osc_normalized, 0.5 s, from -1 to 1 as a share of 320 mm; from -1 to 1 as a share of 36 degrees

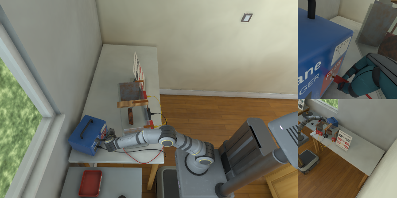R 634 -175 866, 42 -18 -89, -28 -96 6, 0, tips 13 31 104, 13 51 105, 6 38 52. Base. Camera 432 383 1906, -6 -65 -76, -100 2 7

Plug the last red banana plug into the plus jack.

[-0.002, 0.000, 0.000, 0.000, 0.000, 0.000, 0.90, -0.013, -0.083, 0.038, -0.016, 0.091, 0.038, 0.000, 0.000, 0.000, 0.000, 0.000, 0.000]
